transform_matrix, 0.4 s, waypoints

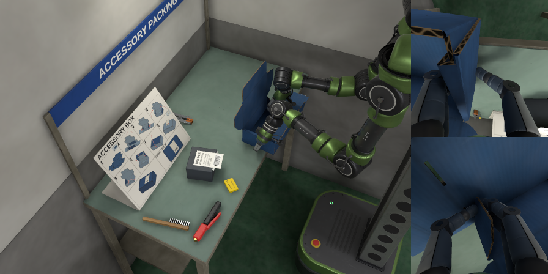R 531 -106 844, 26 22 -94, 38 87 31, 0, tips 0 -10 141, 12 5 146, -12 2 145. L 510 121 846, 29 -10 -95, 7 99 -9, 4, tips 0 0 141, 12 -21 145, -12 -22 145. Base. Camera 114 1199 2259, 34 -55 -76, -88 -47 -5
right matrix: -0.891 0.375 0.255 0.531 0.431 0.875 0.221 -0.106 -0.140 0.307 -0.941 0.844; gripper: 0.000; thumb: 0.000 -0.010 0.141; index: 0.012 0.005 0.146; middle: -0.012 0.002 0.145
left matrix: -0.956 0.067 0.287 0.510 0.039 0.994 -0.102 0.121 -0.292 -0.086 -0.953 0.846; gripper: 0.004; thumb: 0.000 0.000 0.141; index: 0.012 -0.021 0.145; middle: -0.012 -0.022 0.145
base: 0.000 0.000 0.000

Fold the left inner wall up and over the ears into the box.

right matrix: -0.892 0.374 0.254 0.531 0.431 0.874 0.225 -0.106 -0.138 0.310 -0.941 0.841; thumb: 0.000 0.003 0.135; index: 0.012 -0.010 0.138; middle: -0.012 -0.010 0.138
left matrix: -0.955 0.067 0.288 0.511 0.040 0.994 -0.101 0.123 -0.293 -0.085 -0.952 0.846; gripper: 0.000; thumb: 0.000 -0.015 0.132; index: 0.012 -0.010 0.142; middle: -0.012 -0.008 0.141
